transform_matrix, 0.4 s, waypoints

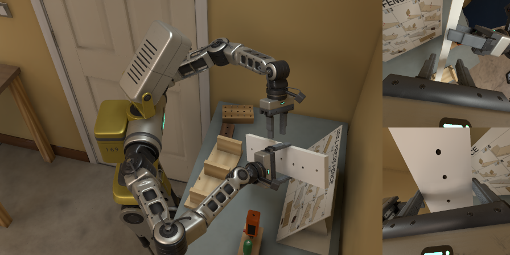R 531 -161 372, 81 53 -26, 7 -52 -85, 102. L 500 -82 424, 3 -46 -89, -80 -54 26, 44. Base. Camera 302 -1019 1445, -6 69 -73, 100 4 -5
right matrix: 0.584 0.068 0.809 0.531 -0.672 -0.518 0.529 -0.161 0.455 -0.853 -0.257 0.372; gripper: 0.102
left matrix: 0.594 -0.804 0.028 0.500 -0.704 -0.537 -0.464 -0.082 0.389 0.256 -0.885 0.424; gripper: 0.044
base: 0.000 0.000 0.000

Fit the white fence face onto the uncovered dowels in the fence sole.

right matrix: 0.584 0.069 0.809 0.530 -0.674 -0.514 0.530 -0.160 0.452 -0.855 -0.254 0.373; gripper: 0.092
left matrix: 0.587 -0.809 0.028 0.504 -0.707 -0.529 -0.469 -0.131 0.394 0.255 -0.883 0.329
